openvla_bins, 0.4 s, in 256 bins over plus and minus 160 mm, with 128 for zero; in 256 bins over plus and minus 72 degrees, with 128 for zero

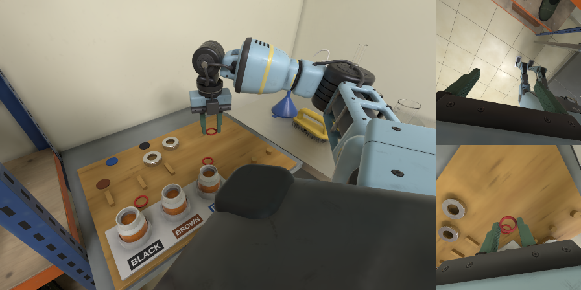R -20 -50 620, 1 76 65, 99 -11 12, 35. L -330 302 -112, 0 77 64, 55 -53 64, 110. Base. Head -56 40. Camera 455, 0 -77 -64

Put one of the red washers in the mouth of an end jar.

127 162 59 128 128 128 71 128 128 128 128 128 128 255 128 128 128 128 128
